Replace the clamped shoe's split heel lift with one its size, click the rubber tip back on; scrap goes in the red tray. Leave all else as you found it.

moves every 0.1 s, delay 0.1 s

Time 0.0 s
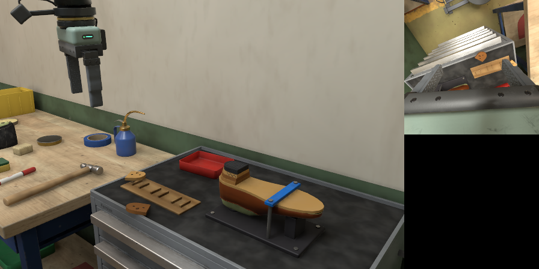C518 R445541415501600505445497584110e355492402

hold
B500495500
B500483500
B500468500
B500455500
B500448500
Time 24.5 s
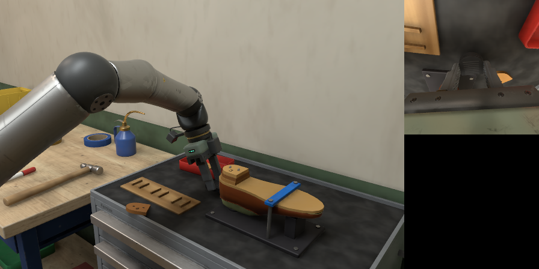C518 R509609464532594484546500589042e452530395

R503453495500507500500e490488501
R506456488500508500500e491489497
R510462479500508500500
R515475468500508500500
R518489462499507500500
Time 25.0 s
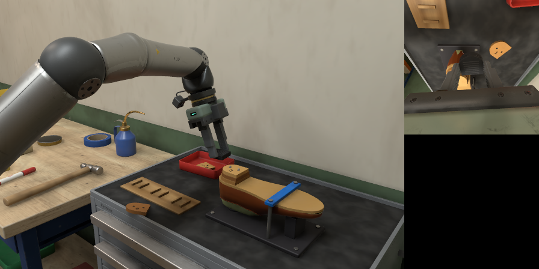C518 R512585458528594480558500581042e447524394

R516500465499506500500
R512505473500504499500
R507505483500502499500
R504504492
R502503498
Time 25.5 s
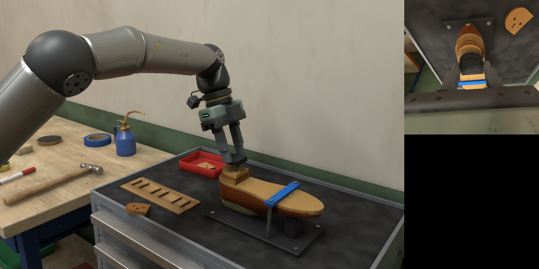C518 R519583442527594477566499576043e446521386

hold
R500500500
hold
hold
R500503500
R500506500
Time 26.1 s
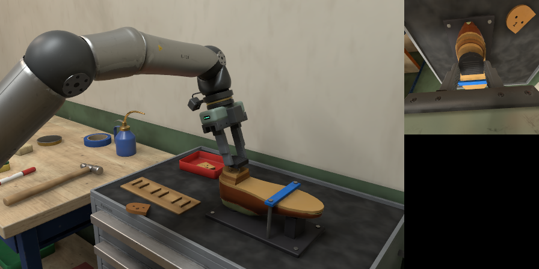C518 R520584441527594477566500575044e446521385

R500507500e504504498
R500507500
R500508500
R499509500
R499512500500500501500
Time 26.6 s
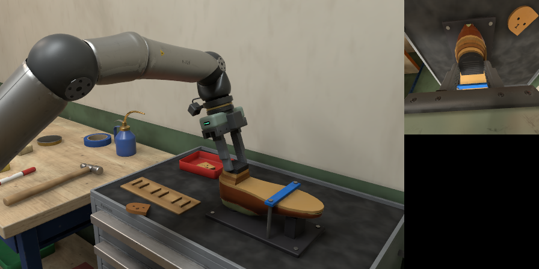C518 R520587441527593477566499575044e448522385

R499515500
R499515500
R499514500
R499509500
R499503500
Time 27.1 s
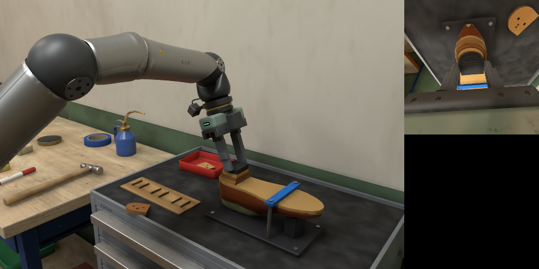C518 R520588441528593477566499575044e448522385

R499500500
R499498500
hold
hold
R499498500500500501517
hold
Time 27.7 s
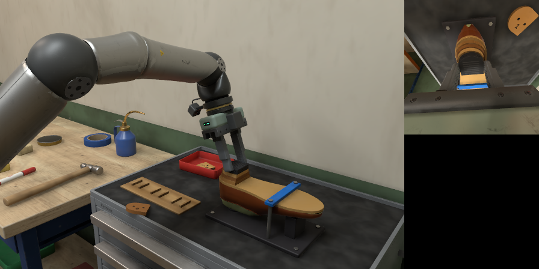C518 R520588441527593477566499575045e447522385

hold
hold
R500496500
R500489500
R498479502
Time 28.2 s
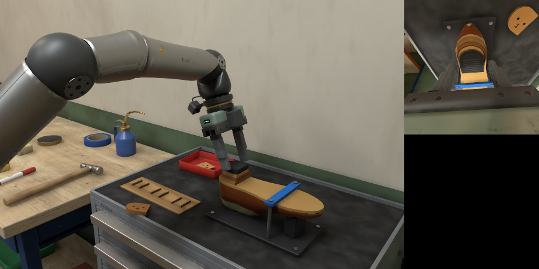C518 R519586441526594477566500575061e447522385

R495468505
R493465506
R494470505e495496504
R496479504
R498489502
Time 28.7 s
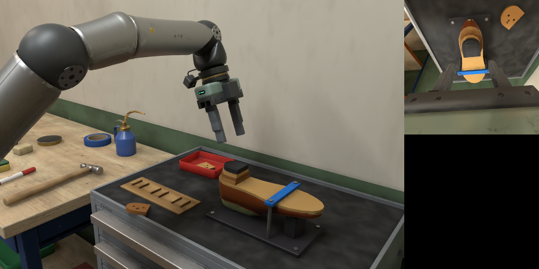C518 R517570444527594477566500575061e444519387

R498496501
hold
hold
hold
hold
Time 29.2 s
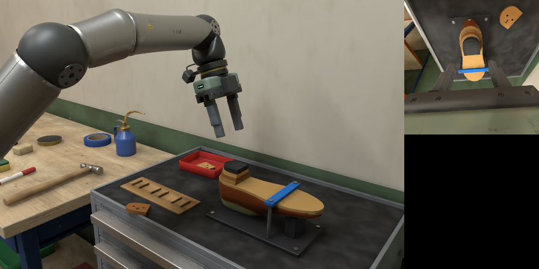C518 R516568444526594477566500575061e443518388

hold
hold
hold
hold
hold
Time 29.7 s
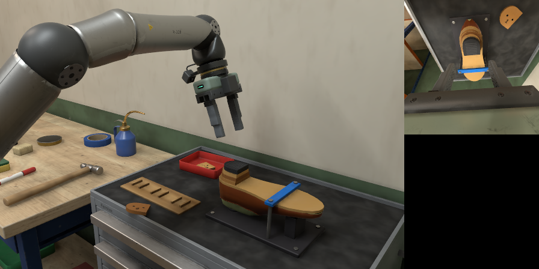C518 R516568444526594477566500575061e443518388

done
